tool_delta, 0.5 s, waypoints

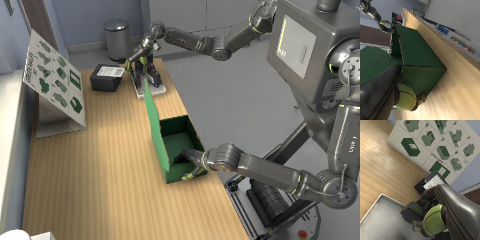R -202 768 1188, -1 100 -1, -98 -1 -21, 34, tips 15 22 125, 21 71 125, 4 71 126, -12 72 121, -27 74 109. L 3 816 642, -54 83 -15, 28 1 -96, 5, tips 15 -38 124, 21 -58 124, 5 -58 125, -13 -58 122, -27 -58 109. Base. Camera 1641, -1 66 75, 100 1 0

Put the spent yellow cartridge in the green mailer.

R500500500500500500489t500506500i500496501m500494500r500496500l500495500 L504501506500498501495t502482493i500504499m500505498r501503499l500501500 B500500500
